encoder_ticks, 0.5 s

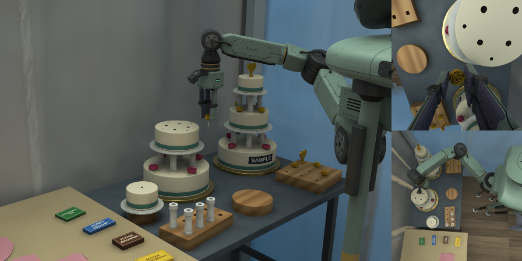R joints 29 114 -80 86 -66 101 -34, 725 161 277, 0 0 -100, 100 8 0, 25. Torso joints 612. Base. Camera -648 1083 727, 81 -51 -30, -53 -85 2
2381,3345,1136,3025,1295,3196,1664,25,612,0,0,2048

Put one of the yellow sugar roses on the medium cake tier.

2108,3349,1054,2714,1249,3236,1611,24,612,0,0,2048
